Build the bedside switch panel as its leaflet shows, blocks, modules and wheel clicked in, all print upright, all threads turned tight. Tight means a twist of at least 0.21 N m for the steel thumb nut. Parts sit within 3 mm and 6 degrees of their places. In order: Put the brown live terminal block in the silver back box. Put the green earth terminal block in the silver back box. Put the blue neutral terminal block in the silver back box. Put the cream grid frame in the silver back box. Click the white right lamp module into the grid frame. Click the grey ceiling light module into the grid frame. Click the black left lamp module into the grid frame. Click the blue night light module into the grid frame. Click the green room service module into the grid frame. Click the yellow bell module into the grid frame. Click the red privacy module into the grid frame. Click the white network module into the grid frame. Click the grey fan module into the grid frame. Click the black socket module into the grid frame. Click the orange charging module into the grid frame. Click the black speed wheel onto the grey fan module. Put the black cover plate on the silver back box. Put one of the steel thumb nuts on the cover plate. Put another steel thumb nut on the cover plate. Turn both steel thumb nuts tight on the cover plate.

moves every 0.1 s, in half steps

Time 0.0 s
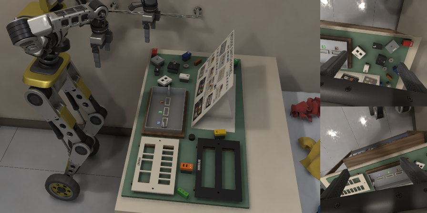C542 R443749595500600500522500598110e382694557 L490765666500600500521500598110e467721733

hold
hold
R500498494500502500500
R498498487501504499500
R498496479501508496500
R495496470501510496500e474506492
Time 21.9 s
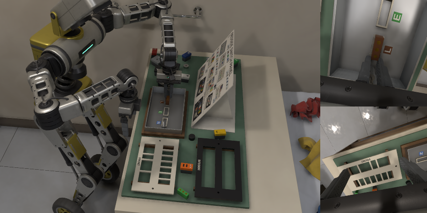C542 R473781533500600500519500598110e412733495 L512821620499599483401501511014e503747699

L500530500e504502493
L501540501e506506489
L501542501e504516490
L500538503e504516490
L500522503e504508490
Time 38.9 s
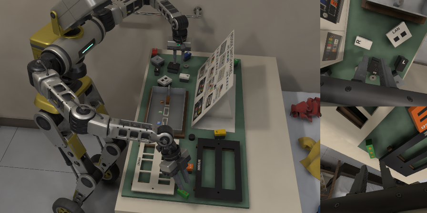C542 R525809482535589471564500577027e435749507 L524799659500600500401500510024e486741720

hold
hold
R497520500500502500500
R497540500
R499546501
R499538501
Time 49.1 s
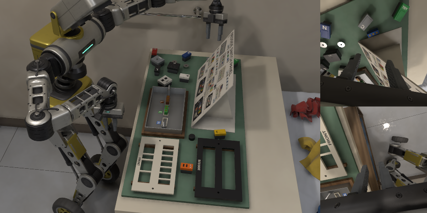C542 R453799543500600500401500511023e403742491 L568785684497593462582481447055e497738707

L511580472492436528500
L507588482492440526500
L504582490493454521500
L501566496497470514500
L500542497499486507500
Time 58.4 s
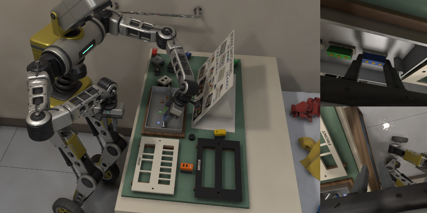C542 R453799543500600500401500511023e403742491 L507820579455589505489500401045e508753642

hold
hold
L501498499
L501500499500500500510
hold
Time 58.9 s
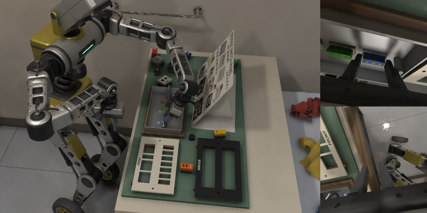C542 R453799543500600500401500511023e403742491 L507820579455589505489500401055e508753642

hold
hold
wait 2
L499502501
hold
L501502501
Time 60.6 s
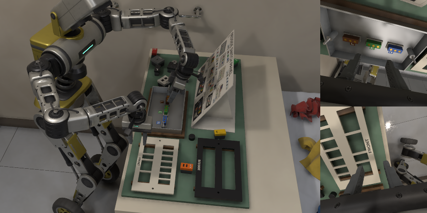C542 R480802528499600500401499511042e416743495 L513800595466594503489500401055e511739662

R600520444 L544492610498500479500
R580528455 L545500611498500479500
R556530468 L545500611498500476500
R528526483 L544500610500500477500
R510518496 L544500610500500480500
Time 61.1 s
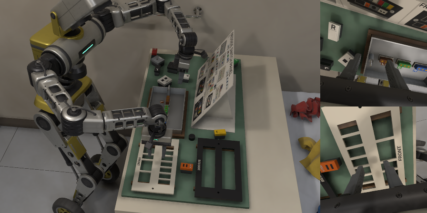C542 R499809517500600500401500511042e429747502 L526799629489599501489500401055e505737692

R503510500 L542500611498500482500
L541502607498502484500
L534500589500500489500
L525500563500500494500
L513500535
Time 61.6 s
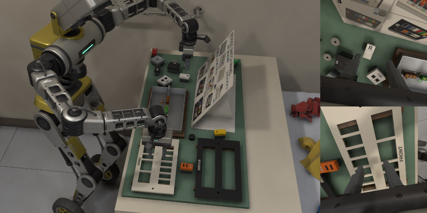C542 R499810518500600500401500511042e429747502 L535799652500600500489500401055e494740711

L504500513501500499500
hold
L500500497
R500504500500498500500
R499522501
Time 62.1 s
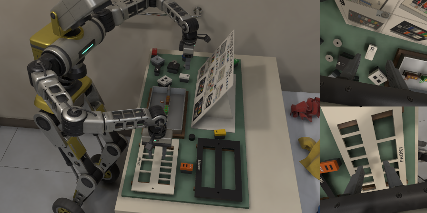C542 R499811518500600500401500510042e429748502 L535799653500600500489500401055e493740712

R497540503
R499544501
R499540501
R500532500
R500524500
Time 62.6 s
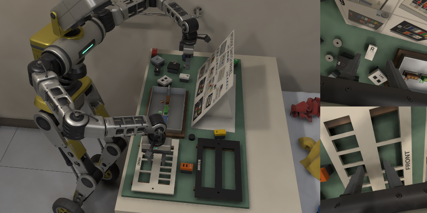C542 R499821518500600500401500510042e430753503 L535799653500600500489500401055e493740712

R500512500
hold
hold
R500500500501500501460
R500500500501500501460
R500500500500500500468
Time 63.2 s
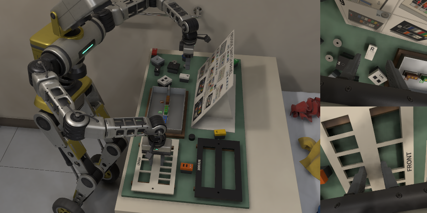C542 R499822518499600500401499510032e430754503 L535799653500600500489500401055e493740712

hold
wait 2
R501474501e497482497
R501448504e499466496
R503432520
R505432538
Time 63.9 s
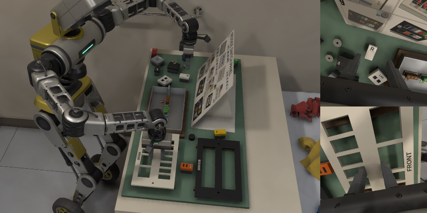C542 R499813520500600500401500510032e430748503 L535799653500600500489500401055e493740712

R509444559
R511462575
R512478582
R511488586
R511494586e537496534
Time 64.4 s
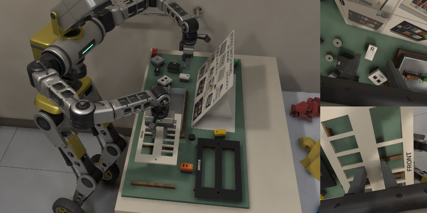C542 R502804540500600500401500510032e437745508 L535799653500600500489500401055e493740712

R512498585e537496536
R514500586e539498541
R512500588e540500545
R511498586e534496545
R511498586 Le499496501
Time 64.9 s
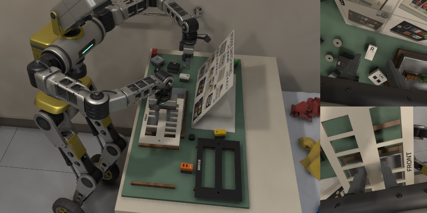C542 R505803562499600500401499510032e448744520 L535799653500600500489500401055e493740712

R514500586
R514500586
R511500586
R511500583
R509504573
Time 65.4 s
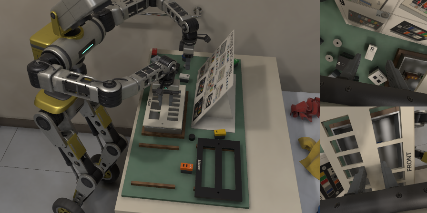C542 R508804586499600500401499510032e457745537 L535799653500600500489500401055e493739712

R508508561
R506510534
R502512510
hold
R499502499
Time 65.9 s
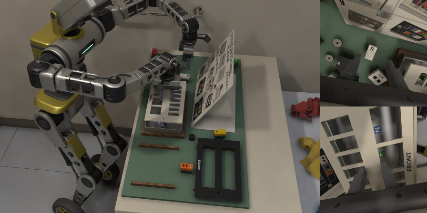C542 R509806596500600500401500510032e459747544 L535799653500600500489500401055e493739712

hold
R500500500
hold
R500508500500502500500
R501516501
R501516501
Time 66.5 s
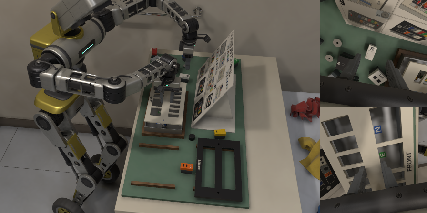C542 R509809596499600500401499511032e459748544 L535799653500600500489500401055e493739712

R500512500499500499500
R499510499
R500508500
hold
hold
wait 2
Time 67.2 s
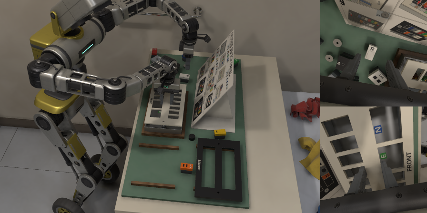C542 R509811596500600500401500511032e459749545 L535799653500600500489500401055e493739712

R500508500
R499516499
R499518499
R500516500
R500512500
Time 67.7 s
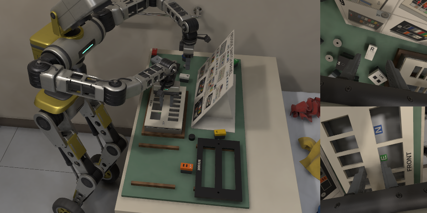C542 R509815596500600500401500511032e459751545 L535799653500600500489500401055e493739712

R500508500
hold
hold
hold
R500500500500500500510
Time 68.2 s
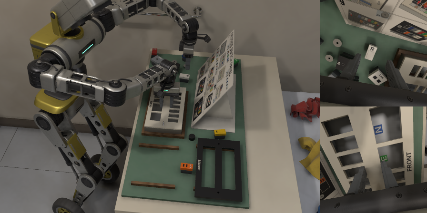C542 R509816596500600500401500511032e459752545 L535799653500600500489500401055e493739712

R500500500500500500508
hold
hold
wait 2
R500476500e503480500 L493516507500508500483
R496450496 L486534511500516500500
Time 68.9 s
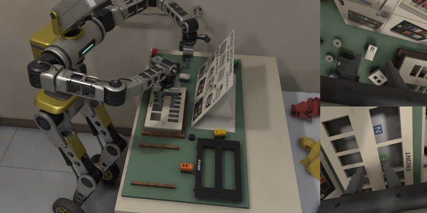C542 R509814596500600500401500511040e459750545 L535800654500600500486500401038e493740713

R477434478 L487544510500518500500
R453434457 L492544506500516500500
R434450439 L494532503500510500500
R424470429e454476410 L499520501
R417486425
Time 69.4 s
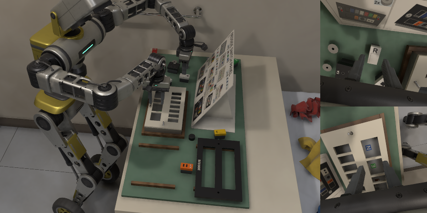C542 R496799584501600500401501511040e452742526 L532810656500600500475500403038e492743714

R416496423
R417500422
R414502422
R414502422e410498426
R416500423e404498435
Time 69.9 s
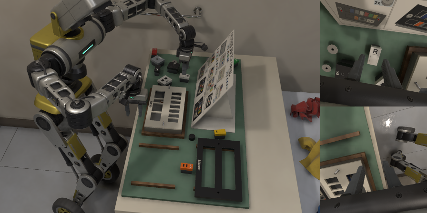C542 R473799562501600500401501511040e431741503 L533810656500600500475500403038e492742714

R417502425e396496443
R420502427e395504453 Le499502501
R433500440e403504464
R451500455 Le500490500
R473502476
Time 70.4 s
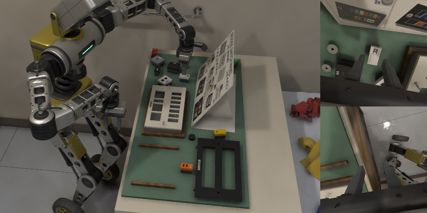C542 R454799544500600500401500511040e405741491 L532810656500600500475500403038e492742714

hold
hold
hold
L497520500
L496538499
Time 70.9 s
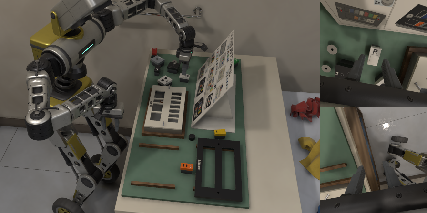C542 R453799543500600500401500511040e403741491 L532812656500600500475500403038e492742714

L499538499
L499526499
L499514499
hold
hold
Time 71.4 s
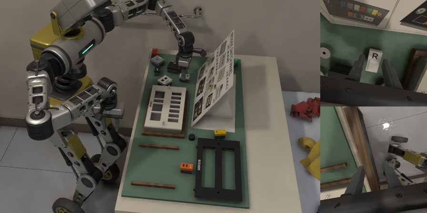C542 R453799543500600500401500511040e403741491 L532818655500600500475500403038e493744713

L500500500499500501462
hold
L501500501500500500500
hold
hold
hold
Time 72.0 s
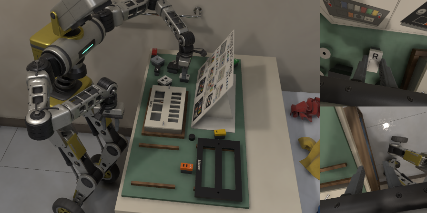C542 R453799543500600500401500511040e403741491 L532818655500600500475500403025e493744713

L500474500
L499446496
L494426477
L488420455500496500500
L482436427501494501500
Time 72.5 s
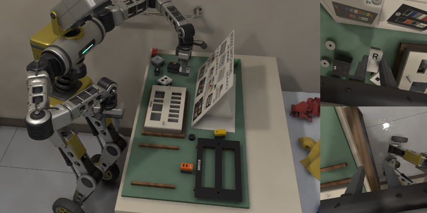C542 R453799544500600500401500511040e403741491 L531806652500600500476500403025e494741712

L478458406501494501500e543474439
L476478393500492500500e546472424
L475490389499492499500
L475498389500492500500
L473502390500492500500
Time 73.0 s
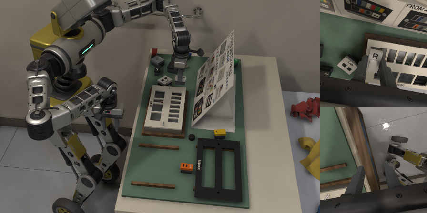C542 R453799543500600500401500511040e403741491 L524797621500600501484501401025e506735690

L475506391500492500500
L476506398497494500500
L479512418497496500500
L487518442e505500443
L495520470
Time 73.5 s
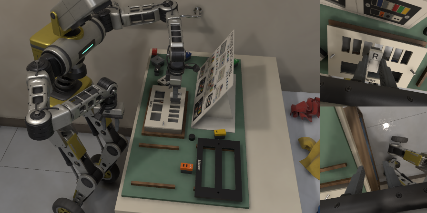C542 R453799543500600500401500511040e403741491 L519800597500600500488500401025e511735668

L499516493
L499510501
hold
hold
hold
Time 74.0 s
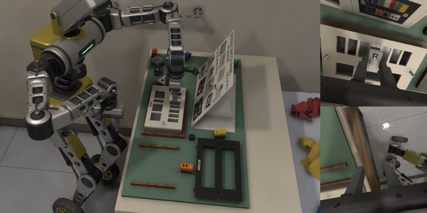C542 R453799543500600500401500511040e403741491 L518803596500600500488500401025e511736667

L501506499
L500514497
L500516497
L501514499
L500514500
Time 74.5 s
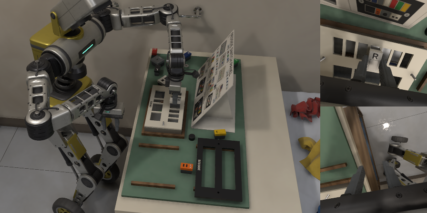C542 R453799543500600500401500511040e403741491 L519806595500600500488500401025e511737666

L499512501
L500510500
L500508500
L500506500
hold
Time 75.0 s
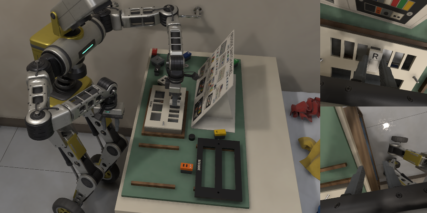C542 R453799543500600500401500511040e403741491 L518809595500600500488500401025e511739666

hold
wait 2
L500512500
L500524500
L500532500
L500540500501500501500
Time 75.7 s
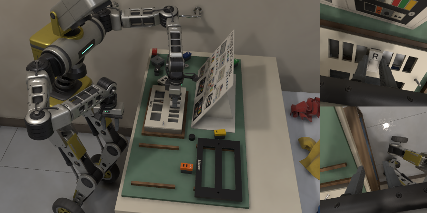C542 R452799544500600500401500511040e403741491 L519811595500600500489500401025e511740665

L499540501
L499548501
L499542501
L499534501
L499524501
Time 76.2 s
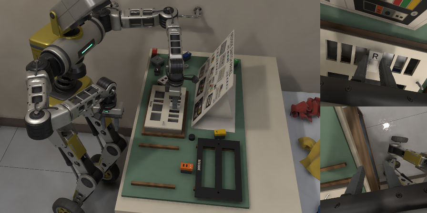C542 R452799544500600500401500511040e403741491 L519813595501600500489500401025e511741665

L499512501
L499502501501500501500
L497496500
L499494499
hold
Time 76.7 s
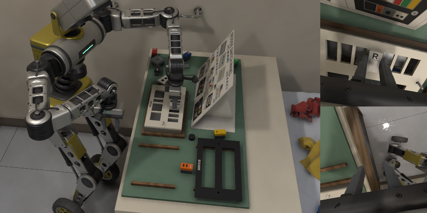C542 R453799543500600500401500511040e403741491 L519813595500600500489500401025e511741665

L500498500
hold
hold
L500500500
L500504500500500500510
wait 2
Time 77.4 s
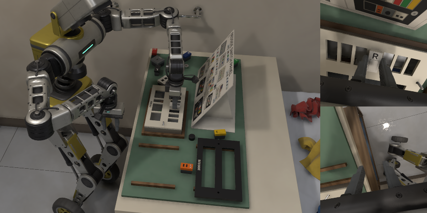C542 R453799543500600500401500511040e403741491 L519813595500600500489500401025e511741665

hold
hold
hold
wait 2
L501476507500498500500
L507454521500494500525
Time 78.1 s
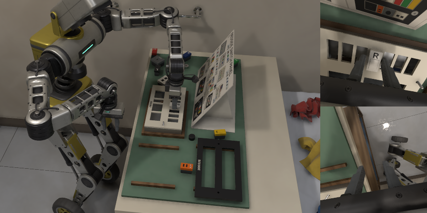C542 R453799543500600500401500511040e403741491 L519812596500600501489501401035e511740666

R500500500 L521458559500480500500
L532476596500466500500
L540490614500454500500
L540496617500444500500e471496601
L540498617500434500500e464498597
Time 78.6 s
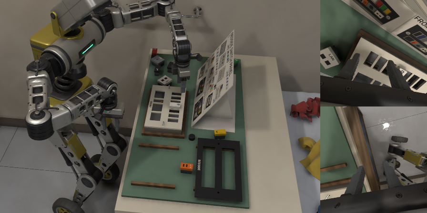C542 R453799543500600500401500511040e403741491 L527804621500600500525500403060e507737689

L540500617501428501500e463504584
L538500613501426501500
L537500608500424500500
L538500607501424499500
L538500607501426499500
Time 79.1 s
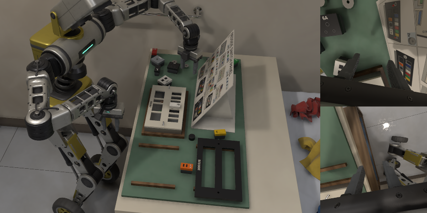C542 R453799543500600500401500511040e403741491 L537804652500600500583500444060e495740710

L541500607500426500500
L547500610500426500500
L554500608501428501500
L565500602501434501500
L582502585501442499500e524494476
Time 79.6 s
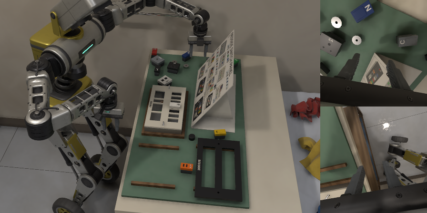C542 R453799543500600500401500511040e403741491 L551804682499600500600501510060e489742717

L591506564501452499500e543492453
L581516540501468499500e547496443
L557530522501480499500e536506451
L531528508e519512471
L510520501
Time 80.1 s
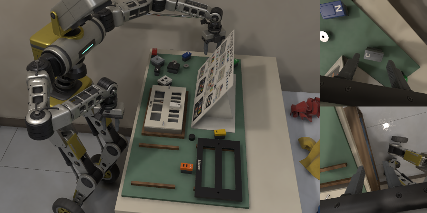C542 R453799543500600500401500511040e403741491 L568809694500600500592500538060e498742706

L503508497
L500502497500500500500
hold
hold
hold
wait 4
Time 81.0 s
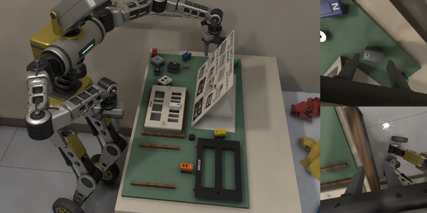C542 R453799543500600500401500511040e403741491 L569810693500600500593500538060e499743705

L500518497
L499538496
L500538497
L500528500
L500514500
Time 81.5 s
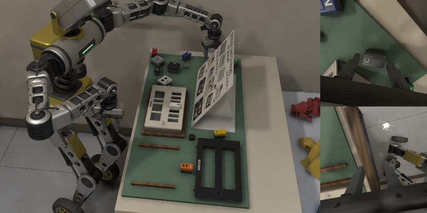C542 R453799543500600500401500511040e403741491 L569818693500600500593500538060e500746704

hold
hold
L500500500500500500460
L500500500500500500460
L500500500500500500460
L500500500500500500490
L500500500500500500490
L500500500500500500490
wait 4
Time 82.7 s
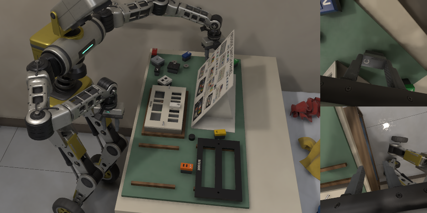C542 R453799543500600500401500511040e403741491 L569818693500600500593500538047e500746704

L500474500
L499444499500504500500
L486418495500524500500
L472408489500546500500
L447430479500560500500
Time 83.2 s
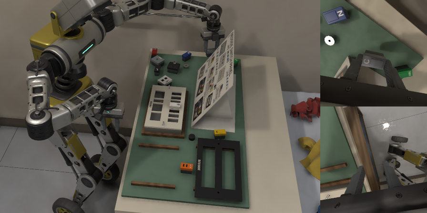C542 R453799543500600500401500511040e403741491 L566802691500600500598500520047e496740709

L428462471500568500500
L429486461500572500500
L440498450500572503500
L451502444500572503500
L461502442499572501500
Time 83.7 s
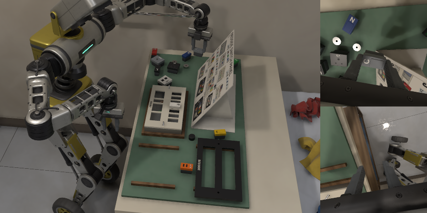C542 R453799543500600500401500511040e403741491 L550797681500600500592500460047e488741718

L467500442500572500500e507494493
L470500442500572500500e511492489
L472500442499572501500e513494487
L475502442499572501500e514494486
Re499506499 L477500444500572500500e518490479
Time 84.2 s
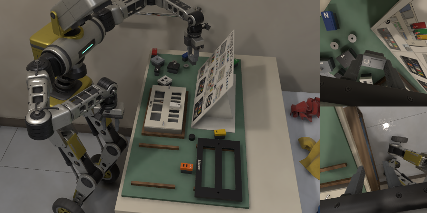C542 R453799543500600500401500511040e403741491 L541797664500600500538500408047e490739715

L477500444500572500500
L480498444500572500500
L481500442500572500500
L479502441499570501500
L478500442499570501500
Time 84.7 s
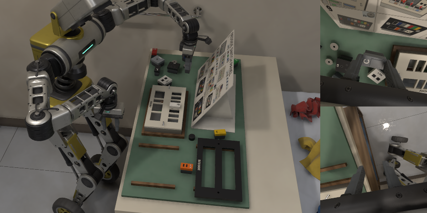C542 R453799543500600500401500511040e403742491 L535797647500600500470500404047e496737708

L478498439500572500500
L477500438500572500500
L477500435500572500500e524490459
L475500434499572499500e523488453
L474500430499572501500e525492446
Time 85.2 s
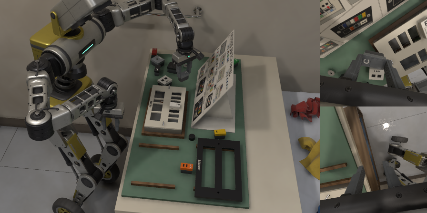C542 R453799543500600500401500511040e403741491 L528797630500600500416501446047e503735697

L472502423499572501500e525494440
L471504413500570500500
L468506410500564500500
L471512421500550500500
L478518442499532499500
